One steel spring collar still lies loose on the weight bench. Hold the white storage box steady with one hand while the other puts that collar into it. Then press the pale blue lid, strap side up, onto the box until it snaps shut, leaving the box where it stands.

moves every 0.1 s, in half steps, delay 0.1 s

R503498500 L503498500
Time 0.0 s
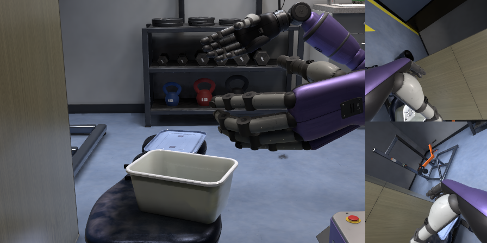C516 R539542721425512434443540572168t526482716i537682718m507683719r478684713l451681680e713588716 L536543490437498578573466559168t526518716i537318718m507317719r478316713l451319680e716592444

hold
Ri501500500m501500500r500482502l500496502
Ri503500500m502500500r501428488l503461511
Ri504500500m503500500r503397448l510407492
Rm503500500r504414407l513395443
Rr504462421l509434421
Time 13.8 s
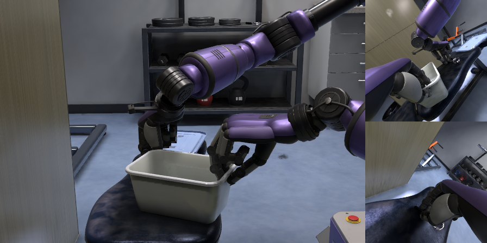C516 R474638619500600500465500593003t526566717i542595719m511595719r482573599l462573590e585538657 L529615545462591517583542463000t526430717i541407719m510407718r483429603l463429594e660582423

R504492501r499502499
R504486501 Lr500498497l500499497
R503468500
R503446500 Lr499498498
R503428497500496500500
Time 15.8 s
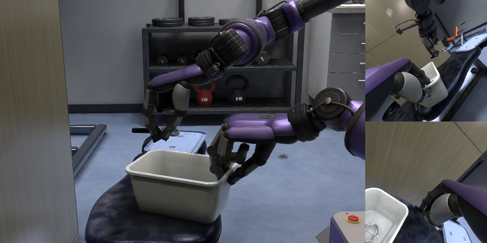C516 R482603602479598500409480537002t526566717i542595719m511595719r482575598l461573589e587530699 L529615545462591517583542463000t526430717i541407719m510407718r482425598l461427589e660582423

R514470477500464508500e510486541
R514470477500464508500e510486541
R513472476499462507500e511484540
R516476476500462506500e510484535
R514480475501464504500e506480528
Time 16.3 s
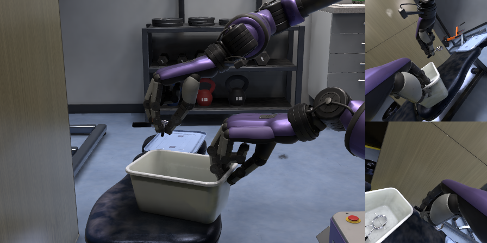C516 R485595595472596493404472500002t526566717i542595719m511595719r482575598l461573589e589525711 L529615545462591517583542463000t526430717i541407719m510407718r482425598l461427589e660582423

R514486472503464500500
R513490470503464497500
R513494470503462497500 Lt503468487r500499499
R513496470503462497500
R513496470503464497500e484462496
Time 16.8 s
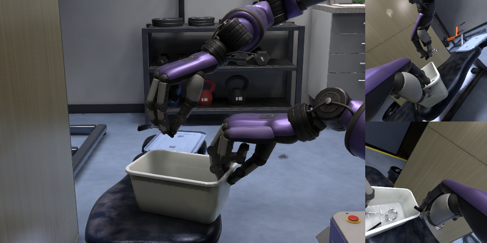C516 R489594586476597490410474465002t526566717i542595719m511595719r482575598l461573589e589517718 L529615545462591517583542463000t526430717i541407719m510407718r482425598l461427589e660582423

R513496470504464496500
R513494468504464496500t506534487
R511494469504464496500
R511494469503464497500
R511494469503466497500e472442466
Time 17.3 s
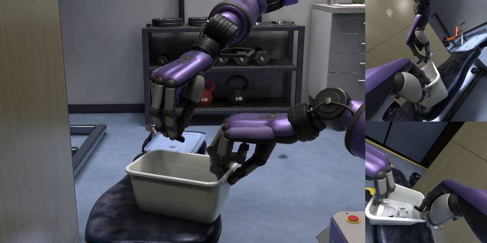C516 R493595578484598489427481434002t526566717i542595719m511595719r482575598l461573589e584503716 L529615545462591517583542463000t526430717i541407719m510407718r482425598l461427589e661581423

R513494470503468497500e469446455
R510494470504468496500e472456449
R510494470506468497500
R509494469506468497500
R511494469506468497500
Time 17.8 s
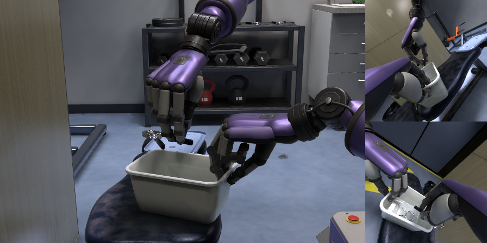C516 R496595570491599491453488413002t526566717i542595719m511595719r482575598l461573589e578489707 L529615545462591517583542463000t526430717i541407719m510407718r482425598l461427589e660581423

R511494469506468497500
R513498468506468497500
R514500463506466497500
R514500463506466497500
R514498466506466497500e488536416
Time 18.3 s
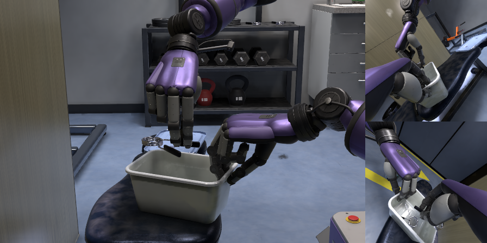C516 R499595562496600495481494402002t526566717i542595719m511595719r482575598l461573589e574496694 L529615545462591517583542463000t526430717i541407719m510407718r482425598l461427589e660581423

R513498468506468497500e486528407
R513498470506472497500e489522409
R511498477507480499500
R507498487504490501500
R503496494501496501500
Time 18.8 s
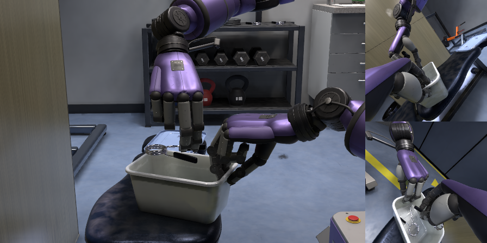C516 R503596554501600500512500401002t526567717i542595719m511595719r482575598l461573589e572500676 L529615545462591517583542463000t526430717i541407719m510407718r482425598l461427589e660582423

hold
hold
hold
Lt502468487
hold
